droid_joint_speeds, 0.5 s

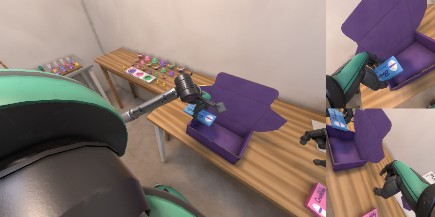R joints 33 49 -26 117 59 -70 0, 488 -163 175, 7 5 -100, 76 65 9, 27, tips 15 17 124, 15 76 125, 7 44 74, -10 40 66, -21 39 59. L joints 17 38 -21 132 22 -90 37, 439 177 144, 2 0 -100, -100 5 -2, 53, tips 16 -12 125, 21 -80 125, 4 -80 125, -13 -80 122, -28 -77 109. Torso joints 278. Base. Head 42 44. Camera 99 55 551, 47 48 -74, 67 -74 -6

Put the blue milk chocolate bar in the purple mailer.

[0.00, 0.00, 0.00, 0.00, 0.00, 0.00, 0.01, 0.72, 0.000, 0.000, 0.000, 0.000, 0.000, 0.000, 0.000, 0.000, 0.000, 0.000, 0.000, 0.000, 0.000, 0.000, 0.000, 0.25, -0.44, -0.51, -0.43, -0.47, 0.03, 0.21, 0.60, 0.000, 0.000, 0.000, 0.000, 0.000, 0.000, 0.000, 0.000, 0.000, 0.000, 0.000, 0.000, 0.000, 0.000, 0.000, 0.000, 0.000, 0.000, 0.000, 0.00, 0.00]
